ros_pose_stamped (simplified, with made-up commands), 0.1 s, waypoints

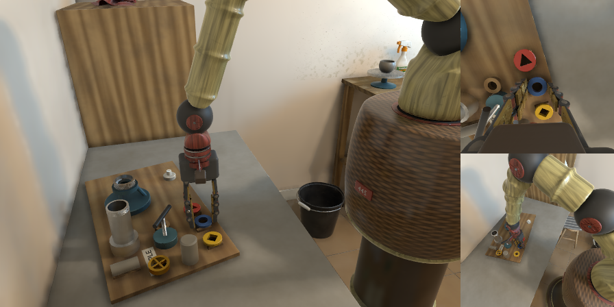R 583 -146 893, -1 1 -100, -99 17 1, 46. Base. Camera 751 545 1441, -30 -84 -46, -94 35 -2
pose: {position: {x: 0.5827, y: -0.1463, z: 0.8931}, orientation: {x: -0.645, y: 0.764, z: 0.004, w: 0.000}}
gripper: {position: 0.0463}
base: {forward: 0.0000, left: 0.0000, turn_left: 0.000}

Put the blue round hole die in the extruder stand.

pose: {position: {x: 0.5897, y: -0.1533, z: 0.9343}, orientation: {x: -0.688, y: 0.726, z: 0.002, w: 0.000}}
gripper: {position: 0.0435}
base: {forward: 0.0008, left: -0.0006, turn_left: 0.000}
